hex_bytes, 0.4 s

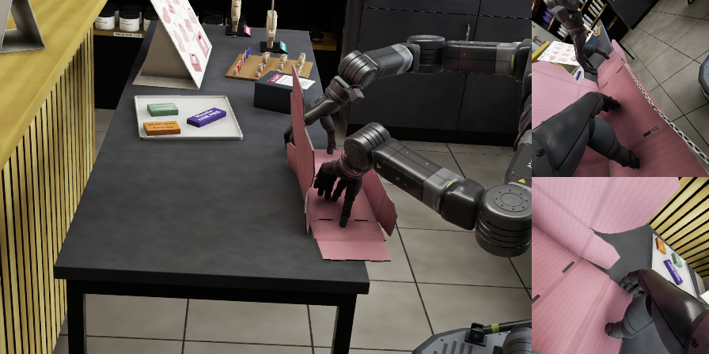R 171 796 1831, 7 100 1, -99 7 -7, 75, tips 15 3 124, 21 92 125, 4 93 125, -12 91 122, -27 92 108. L 212 800 1543, -16 99 1, 11 2 -99, 96, tips 15 13 123, 20 -101 126, 4 -106 125, -12 -107 121, -28 -103 103. Base. Camera 1614, 3 43 90, 100 -7 0

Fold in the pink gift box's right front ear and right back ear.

7F674381A7FF81388C4278008008008008008008027E97F98008008008008008008278017F280B7EB8781968008008008077F37F5800800800800800800800800800800800800
